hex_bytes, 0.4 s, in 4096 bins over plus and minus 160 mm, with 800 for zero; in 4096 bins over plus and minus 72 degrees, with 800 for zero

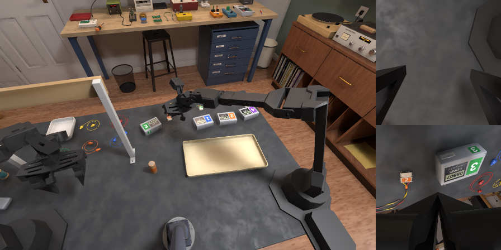R -84 554 539, -57 76 31, -76 -34 -56, 0. L -354 505 191, 5 97 -23, -94 -3 -35, 66. Camera 664, 0 76 65, 100 0 0

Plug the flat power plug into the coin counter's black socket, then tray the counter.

7648AC99B7F87ED5B9FFF8D461181B75D76CABB000
